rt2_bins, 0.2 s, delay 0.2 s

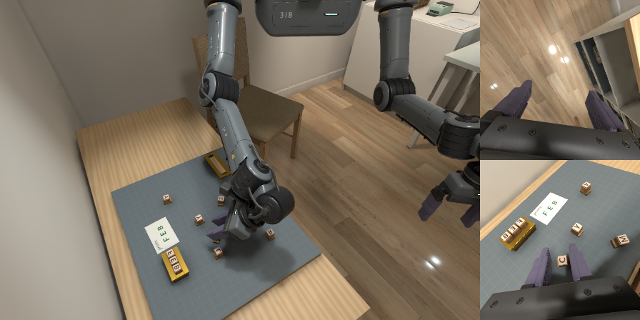R 580 -282 75, -16 -69 -71, -97 22 0, 33. L 593 287 134, 8 -10 -99, -13 -99 9, 94. Base. Camera 972 -208 710, -71 -1 -70, 0 100 -2

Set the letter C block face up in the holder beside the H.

0 128 128 116 128 128 128 166 128 128 128 128 128 128 0 128 128 128
